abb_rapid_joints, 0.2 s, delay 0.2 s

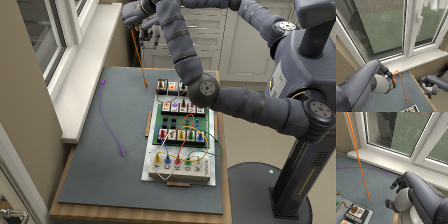R joints 91 64 -82 92 91 -56 36, 617 -297 179, 0 41 -91, 100 -1 0, 18, tips 15 24 124, 15 71 126, 7 43 74, -10 40 66, -22 39 60. L joints 101 -1 -54 60 62 -84 66, 630 -119 396, -1 -51 -86, -100 1 0, 0, tips 14 -40 125, 15 -61 127, 7 -45 63, -10 -43 56, -22 -42 51. Torso joints 627. Base. Camera 445 889 977, 5 -70 -71, -100 -8 1
T_ROB_R: MoveAbsJ [91.4,64.2,-82.5,91.8,91.2,-55.8,36.2], vmax, fine, tool0;
T_ROB_R: g_MoveTo 18.3;
T_ROB_R: Set_thumb [15.1,23.7,123.9];
T_ROB_R: Set_index [15.2,70.8,125.6];
T_ROB_R: Set_middle [6.6,43.2,74.0];
T_ROB_R: Set_ring [-10.0,40.2,65.8];
T_ROB_R: Set_little [-21.5,39.3,59.6];
T_ROB_L: MoveAbsJ [101.2,-0.8,-53.5,60.0,62.1,-84.1,65.8], vmax, fine, tool0;
T_ROB_L: g_MoveTo 0.0;
T_ROB_L: Set_thumb [13.7,-40.0,124.7];
T_ROB_L: Set_index [15.1,-61.4,127.0];
T_ROB_L: Set_middle [6.6,-44.7,63.1];
T_ROB_L: Set_ring [-10.1,-43.3,55.7];
T_ROB_L: Set_little [-22.4,-42.0,50.7];
Set_torso [626.9];
Set_base [0.0,0.0,0.0];

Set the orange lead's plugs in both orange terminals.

T_ROB_R: MoveAbsJ [90.8,62.2,-82.7,89.0,90.9,-55.0,35.1], vmax, fine, tool0;
T_ROB_R: g_MoveTo 18.5;
T_ROB_R: Set_thumb [14.4,23.4,123.9];
T_ROB_R: Set_index [15.1,70.9,125.6];
T_ROB_R: Set_ring [-9.7,40.3,65.4];
T_ROB_R: Set_little [-21.6,39.4,59.0];
T_ROB_L: MoveAbsJ [109.5,-3.5,-59.7,48.6,70.5,-80.1,62.6], vmax, fine, tool0;
T_ROB_L: Set_thumb [15.7,-54.0,119.8];
T_ROB_L: Set_index [17.9,-47.5,122.7];
T_ROB_L: Set_middle [6.6,-44.7,63.6];
T_ROB_L: Set_ring [-10.2,-43.4,55.6];
T_ROB_L: Set_little [-22.1,-42.0,50.5];
Set_torso [628.2];
